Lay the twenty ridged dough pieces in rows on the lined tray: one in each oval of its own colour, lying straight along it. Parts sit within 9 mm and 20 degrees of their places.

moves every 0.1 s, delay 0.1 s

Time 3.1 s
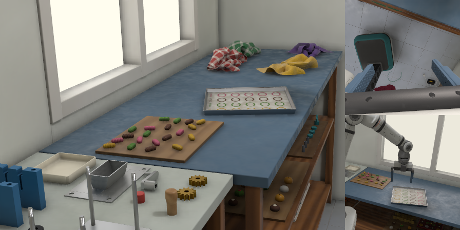C516 R637548658500600500501500600110e674445586

hold
B503500500
B510500500
B520500500
B529500500
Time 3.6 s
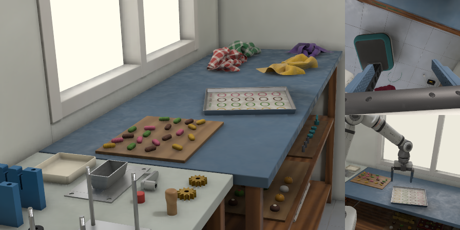C516 R635548658500600500501500600110e673445586

B538500500
B545500500
B550500499
B553500499
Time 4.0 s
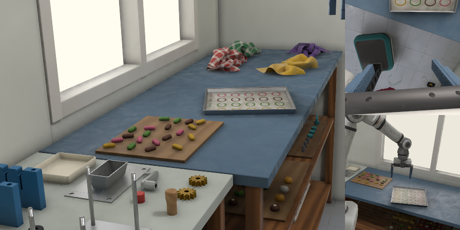C516 R621548658500600500501500600110e659445586

B554500499
B552500499
B547500499
B541500499
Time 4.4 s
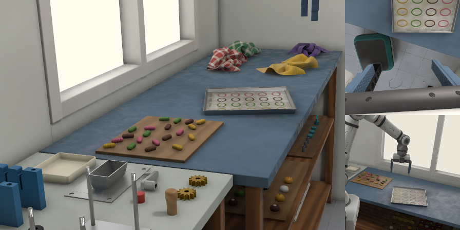C516 R597548658500600500501500600110e637445586

B534500499
B525500499
B514500499
hold
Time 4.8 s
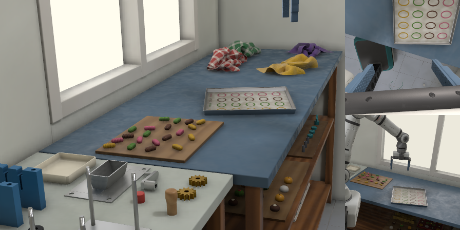C516 R585548658500600500501500600110e623445586

hold
hold
hold
hold
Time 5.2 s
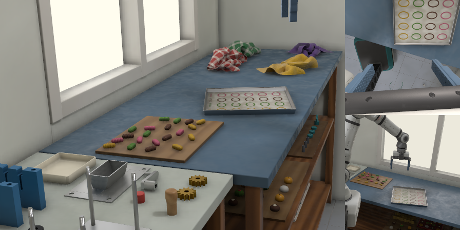C516 R584548658500600500501500600110e622445586

hold
R491504495500501500460 B500500500
R480508489500502500460
R467515481500503500460
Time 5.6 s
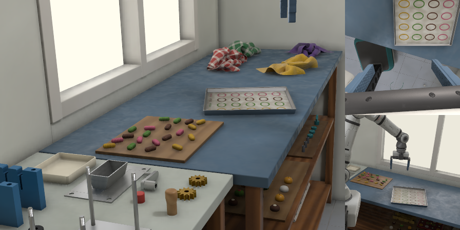C516 R582549657500600500502500600105e622445586

R458519476500503500460
R453521473500503500460
R452522473500503500460
R454522474500504500467
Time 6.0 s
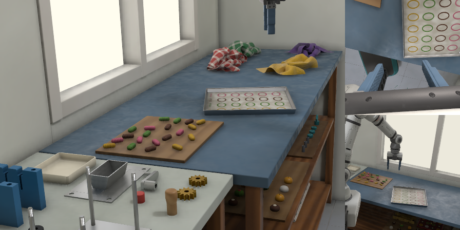C516 R566557647500600501506499600069e615447586

R455522474500504501500
R456522475500504501500
R457522475499503501500
R458522477499503500500
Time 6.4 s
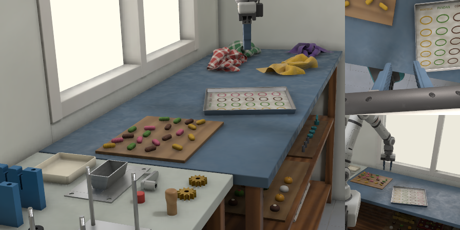C516 R548566636500600501512499599041e605450587

R459522478500504500500
R461522478500504501500
R463522478500503501500
R464522479500503501500
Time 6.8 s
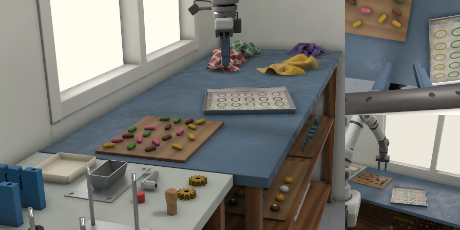C516 R532575626500600500516500599041e593455588

R465522480500504500500
R467522481500504500500
R469522483500503501500
R471522484500503501500
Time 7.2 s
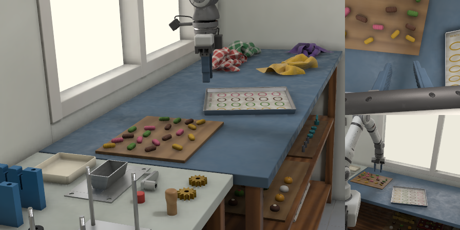C516 R519584618501600501521499598041e581462587

R472521484499504501500
R474521485499504500500
R476522486500503500500
R478522487500503500500
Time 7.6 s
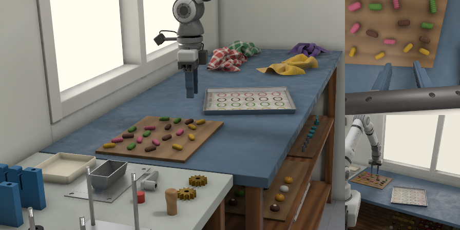C516 R508592611500600500526500597041e571469586

R481522489500504501500
R485520492500504501500
R489519494500503500500
R493514496500503500500
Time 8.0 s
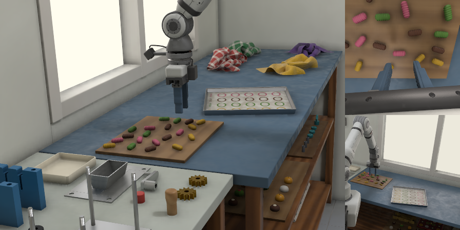C516 R501601607500600500531500595041e563476585

R496509497
R499504499
hold
R500500500
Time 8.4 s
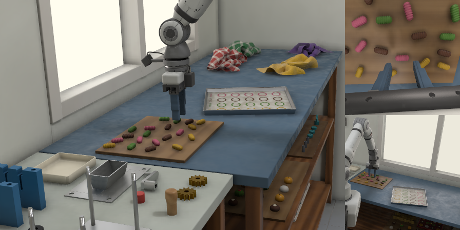C516 R499605606500600500533500594041e560480585

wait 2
R500511500500503500500
R500523500500506500500
R500527500
R500522500
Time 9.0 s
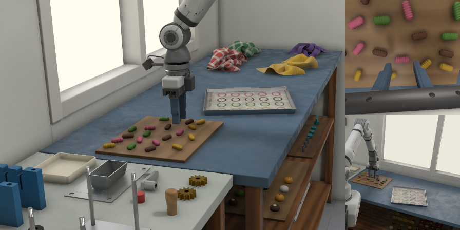C516 R499609606500600500537500593041e558482586

R501515500
R501510500
R500505500
hold
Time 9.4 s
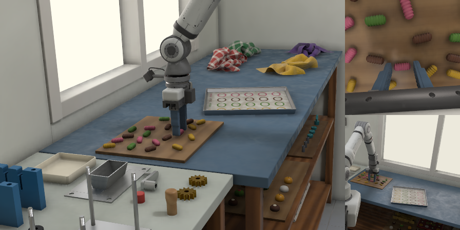C516 R499616606500600500538500593041e555487587

hold
R500499500500500500497
hold
hold
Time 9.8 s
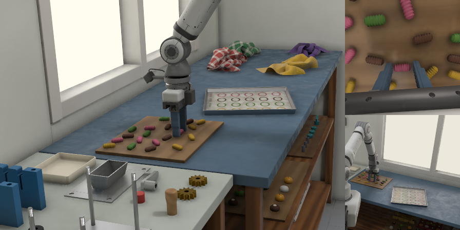C516 R499616606500600500538500593038e555487587

R500500500500500500497
hold
R501500500500500500497
hold
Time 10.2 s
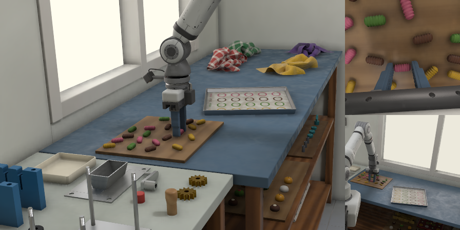C516 R499616606500600500538500593035e555487587

hold
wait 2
R500489500
R501479501
R508474509
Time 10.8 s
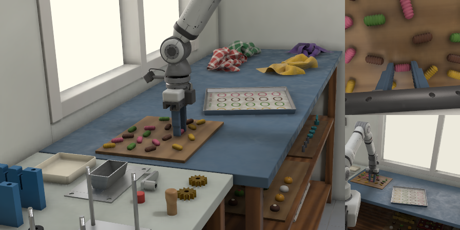C516 R499615606500600500538500593032e556486586

R517478518500498500500
R526483529500497500500
R533488537500497500500
R537493541500497500500
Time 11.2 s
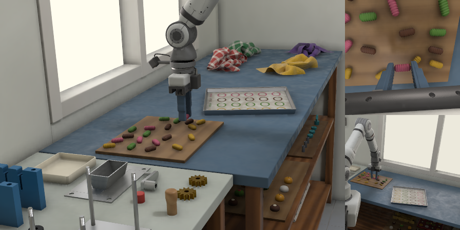C516 R503607611500600500536500593032e562479589

R538497542500497500500
R538499542500497500500
R538500542500497500500
R538500542500496500500
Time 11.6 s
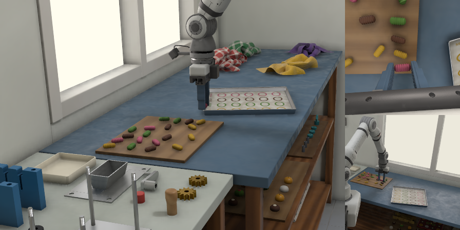C516 R519605630499600500532500595032e570475599

R538500541500496499500
R537499541501497499500
R537499542501497500500
R538500542500497500500
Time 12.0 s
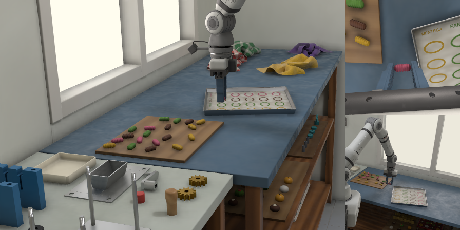C516 R534605647500600500527500596032e578474609

R538500542500497500500
R538500542500497499500
R538500541501497500500
R538500541501497500500
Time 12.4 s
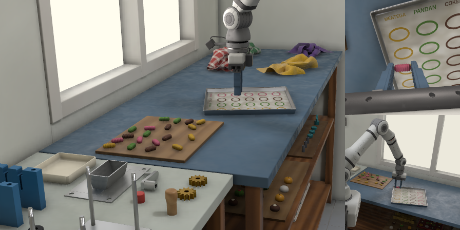C516 R549605664500600499523501597032e587475618

R537500542501497500500
R537500542500496499500
R538501542500496499500
R538502542500497500500
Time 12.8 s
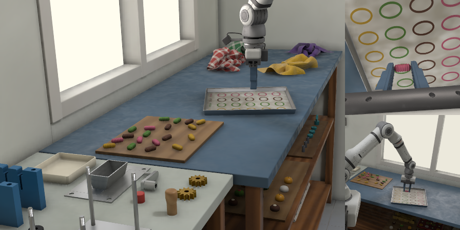C516 R563605681500600500518500598032e595478627

R537506541500497500500
R535510539501497500500
R532515535501497500500
R525516527500497500500
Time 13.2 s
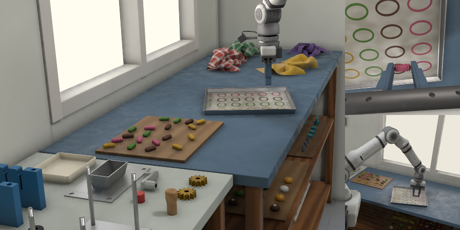C516 R578607698500600500514500599032e603484637

R517515519
R508510509
R503504503
R500500500501500500500
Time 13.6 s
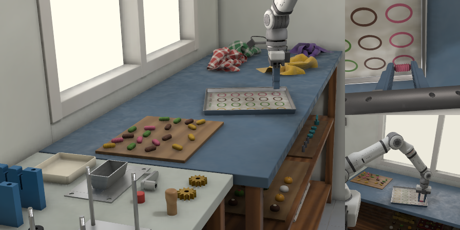C516 R585613707500600499511501599032e607491643

hold
hold
R500505500
R500511500
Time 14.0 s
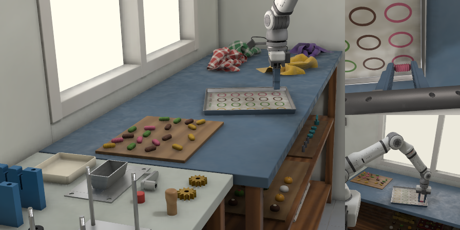C516 R585613707500600500511500599032e607491643

R500513500
R499510500
R500505500
R500503500500500500509
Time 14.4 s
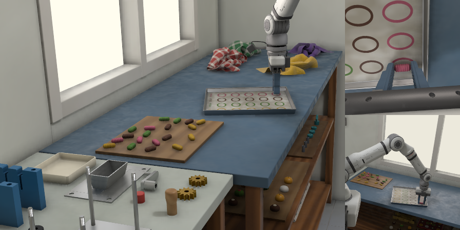C516 R585617707500600500511500599032e606494644

hold
hold
hold
hold
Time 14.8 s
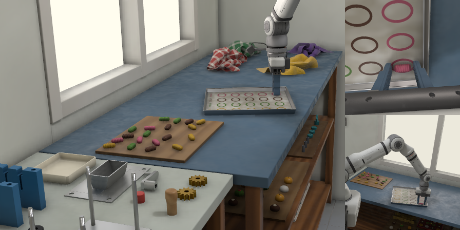C516 R585618707500600500511500599041e606495644

hold
R500488500
R498477499500499500500
R490471493501495500500
R480475484500490500500
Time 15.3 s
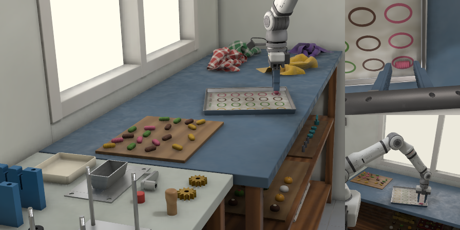C516 R585612707500600500510500600041e606492643

R467481475500486500500
R459486468500483500500
R455492464500482500500
R454496464499482500500
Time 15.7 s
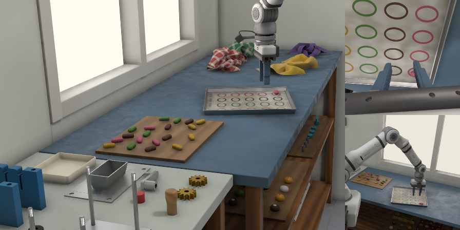C516 R571605696500600501489499599041e601484635

R454499464499483500500
R453500464500483500500
R453500464500483500500
R453500464500482500500
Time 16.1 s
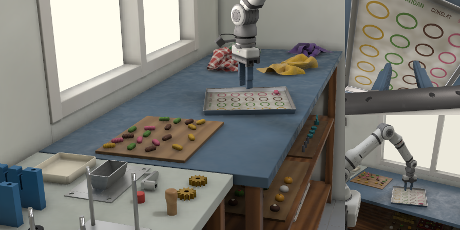C516 R553605681500600500466500594041e591481627

R454500464500482500500
R454500464500482501500
R454500464499483501500
R454500464499483500500
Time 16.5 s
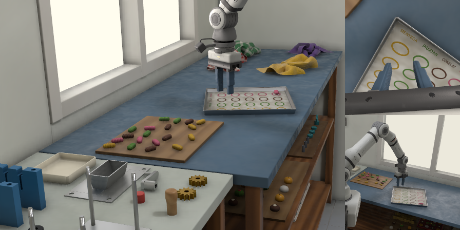C516 R535605666500600501444499583041e581480619

R453500464500483500500
R453500464500482500500
R454500464500482501500
R454500464500482501500
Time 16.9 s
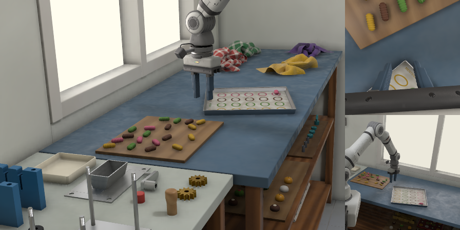C516 R516605651501600500425500566041e571483610

R454500464500483500500
R453500464499483500500
R453501464499483500500
R455503464500482501500
